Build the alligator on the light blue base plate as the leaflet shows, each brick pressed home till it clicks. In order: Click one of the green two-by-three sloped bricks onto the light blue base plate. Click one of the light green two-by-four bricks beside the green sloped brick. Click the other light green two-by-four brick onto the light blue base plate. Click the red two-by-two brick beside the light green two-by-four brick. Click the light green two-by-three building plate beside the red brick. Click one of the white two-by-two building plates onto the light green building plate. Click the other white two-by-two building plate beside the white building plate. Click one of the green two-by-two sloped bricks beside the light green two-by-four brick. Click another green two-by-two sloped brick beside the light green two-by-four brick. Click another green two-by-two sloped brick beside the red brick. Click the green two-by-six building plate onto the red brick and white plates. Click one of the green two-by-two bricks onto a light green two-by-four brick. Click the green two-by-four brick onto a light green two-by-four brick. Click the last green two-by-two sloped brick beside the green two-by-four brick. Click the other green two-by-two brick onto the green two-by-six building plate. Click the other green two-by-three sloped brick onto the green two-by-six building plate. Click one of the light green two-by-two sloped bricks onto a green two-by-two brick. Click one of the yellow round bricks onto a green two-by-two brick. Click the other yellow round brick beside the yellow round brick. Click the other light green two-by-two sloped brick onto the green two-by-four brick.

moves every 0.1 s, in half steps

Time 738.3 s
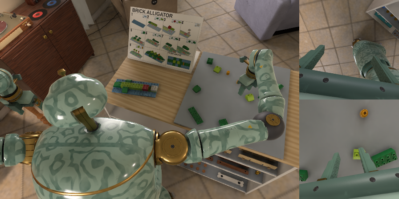C555 R595701390500600501585500552044e578649320 L354668359501600500600499495110e316609296

R521498498498498499500
hold
R500500500
hold
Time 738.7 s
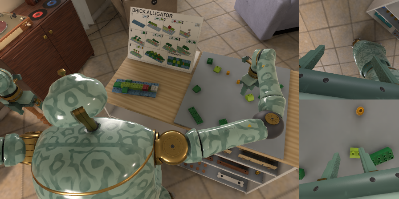C555 R596701390500600500585500552044e577648321 L354668359500600500600500495110e316609296

hold
B502493500
B506480500
B511466500
